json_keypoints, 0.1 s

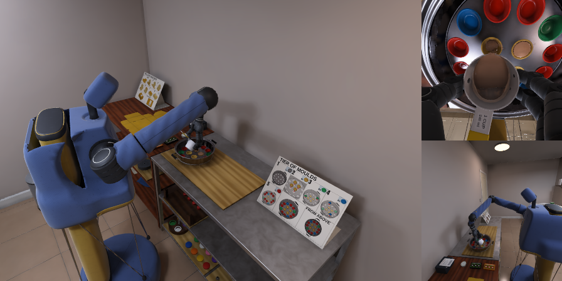R 655 207 98, -31 -8 -95, 23 -97 1, 71, tips 0 -49 177, 15 45 178, -15 43 178. Base. Camera 60 -1252 1093, 39 76 -52, 90 -44 2
{"arm": {"points": [692.4, 216.6, 211.9, 645.1, 251.2, 97.8, 665.7, 163.1, 98.5], "thumb": [0.0, -48.7, 176.7], "index": [15.2, 45.4, 177.9], "middle": [-15.2, 43.2, 177.8]}, "base": [0.0, 0.0, 0.000]}

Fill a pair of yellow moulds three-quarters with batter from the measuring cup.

{"arm": {"points": [693.3, 217.1, 211.9, 646.6, 245.0, 98.4, 664.0, 171.0, 98.5], "thumb": [0.0, -38.9, 175.8], "index": [15.2, 37.4, 177.1], "middle": [-15.2, 36.2, 176.9]}}
